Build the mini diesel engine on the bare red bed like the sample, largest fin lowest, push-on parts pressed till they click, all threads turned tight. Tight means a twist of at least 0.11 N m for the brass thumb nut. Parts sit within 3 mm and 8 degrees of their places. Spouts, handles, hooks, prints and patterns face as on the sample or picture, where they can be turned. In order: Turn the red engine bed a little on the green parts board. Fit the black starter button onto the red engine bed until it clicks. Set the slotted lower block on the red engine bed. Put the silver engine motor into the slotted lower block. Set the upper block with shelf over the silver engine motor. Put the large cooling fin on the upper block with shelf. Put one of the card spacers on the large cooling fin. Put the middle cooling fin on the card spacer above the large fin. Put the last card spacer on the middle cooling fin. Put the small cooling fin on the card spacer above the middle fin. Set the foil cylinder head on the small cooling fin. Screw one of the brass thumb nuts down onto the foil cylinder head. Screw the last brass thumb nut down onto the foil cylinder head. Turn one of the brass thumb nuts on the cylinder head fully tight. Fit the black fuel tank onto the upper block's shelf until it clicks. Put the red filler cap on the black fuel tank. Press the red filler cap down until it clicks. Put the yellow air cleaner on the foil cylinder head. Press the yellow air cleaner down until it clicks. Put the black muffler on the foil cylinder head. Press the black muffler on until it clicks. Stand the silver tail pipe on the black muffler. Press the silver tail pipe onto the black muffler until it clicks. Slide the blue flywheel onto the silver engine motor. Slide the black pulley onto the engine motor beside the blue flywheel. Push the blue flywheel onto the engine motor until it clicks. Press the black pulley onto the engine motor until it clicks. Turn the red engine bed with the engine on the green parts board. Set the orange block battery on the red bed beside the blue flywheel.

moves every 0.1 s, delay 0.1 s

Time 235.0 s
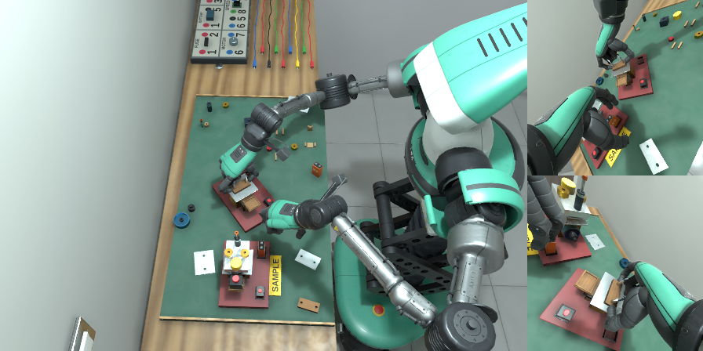C556 R479767426502600497416500445032t515515608i516578609m506545563r490543556l478542551e548753500 L510760389501600499586499448063t515493624i524414625m507415625r490460566l478461560e582711309

Rt499498504i499502504
Rt499497505i499503505
R500502501500500500500t499497505i500503506
R500504501t499497504i500503505
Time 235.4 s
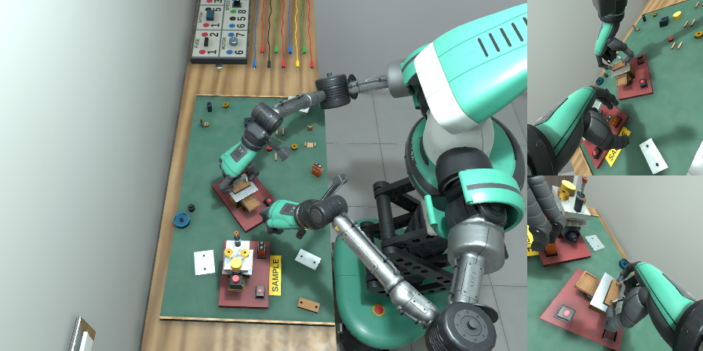C556 R479766426502600496416499445034t514514612i515580613m506545563r490543556l478542551e548753500 L510760389501600499586499448063t515493624i524414625m507415625r490460566l478461560e582711309

Rt499496504i500504504
Rt499496503
R499506501
R499505501i500504501
